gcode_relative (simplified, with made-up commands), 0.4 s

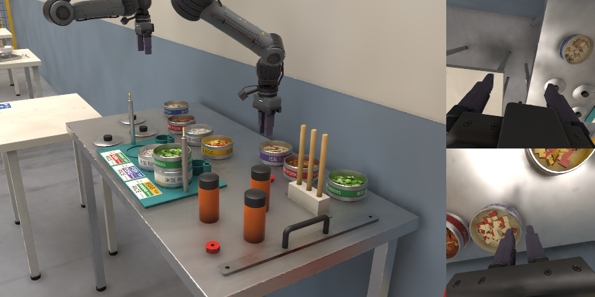R 418 -468 91, 0 0 -100, -5 100 0, 22. L 257 296 259, 0 0 -100, 0 -100 0, 94. Base. Camera -343 -1613 583, 43 82 -38, 89 -46 0

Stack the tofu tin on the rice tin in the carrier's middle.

T1 G91 G1 X3.1 Y-0.6 Z-21.6 A-0.2 B-0.4 C0.5 S22.0
